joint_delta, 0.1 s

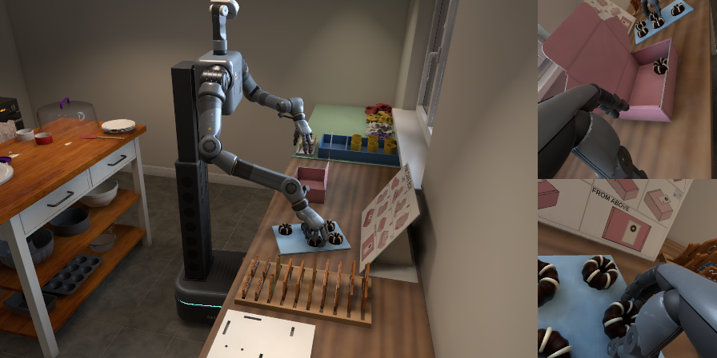R joints -2 42 -6 77 20 -43 45, 513 -562 28, 4 4 -100, 81 -59 1, 50, tips 16 11 124, 26 79 125, 6 77 125, -13 40 64. L joints 10 50 -43 128 41 -58 3, 437 90 143, -1 0 -100, -58 82 0, 96, tips 16 13 122, 29 -105 124, 6 -107 125, -13 -40 67. Torso joints 841. Base. Camera 449 -1839 891, -8 90 -44, 99 10 2

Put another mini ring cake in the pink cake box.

R495505504514504490500485t500505500i500496500m500497499r500500497 L500500500500500500500499t500500500i500500500m500499500r500500500 B500500500
